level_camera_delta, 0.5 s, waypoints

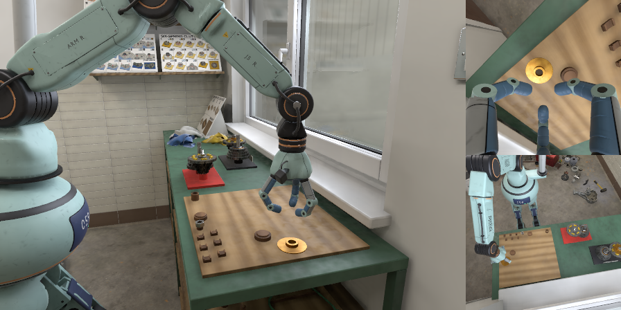R 128 309 642, 0 100 1, -59 -1 81, 39, tips 0 -28 132, 24 13 133, -24 14 132. Base. Camera 403, 0 26 97, 100 2 0

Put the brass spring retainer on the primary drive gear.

R507556490500515500501t500500500i501500500m499500500 B500500500
